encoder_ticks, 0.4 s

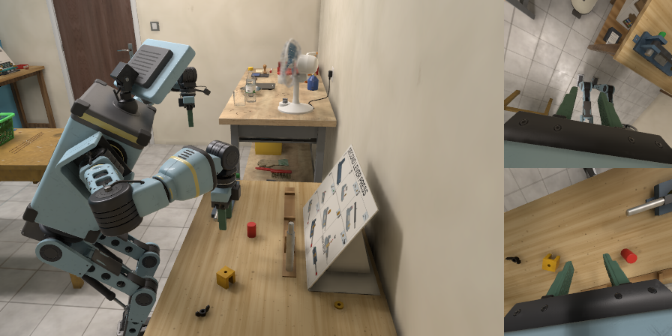R joints 150 77 -107 116 -80 96 59, 430 -403 128, 0 1 -100, 35 94 1, 55. L joints 140 71 -77 131 -60 98 -114, 354 268 209, 0 -19 -98, 0 -98 19, 39. Torso joints 325. Base. Camera 352 -1320 732, 15 89 -43, 98 -18 -1
3758,2924,829,3365,1139,3142,2718,55,3645,2852,1174,3535,1361,3165,747,39,325,0,0,2048

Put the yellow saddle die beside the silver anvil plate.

3715,3050,839,3278,1062,3152,2772,55,3645,2851,1174,3535,1361,3165,747,39,325,0,0,2048
